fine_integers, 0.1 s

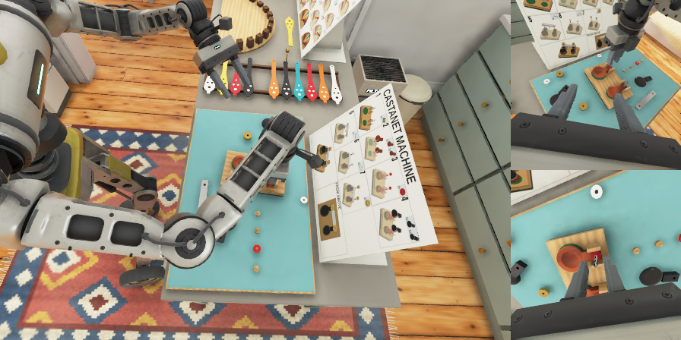R 546 -135 97, 0 1 -100, -36 -93 -1, 26. L 487 87 213, 41 -71 -57, -86 -50 0, 61. Base. Camera 367 -435 745, 18 44 -88, 97 -24 8
54619,-13542,9720,-30832,5698,5,2594,48707,8729,21288,21135,-12182,11033,6065,0,0,0

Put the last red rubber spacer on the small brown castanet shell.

53632,-15578,12248,-30755,6105,-6,2594,48704,8729,21287,21135,-12181,11033,6065,19,0,0
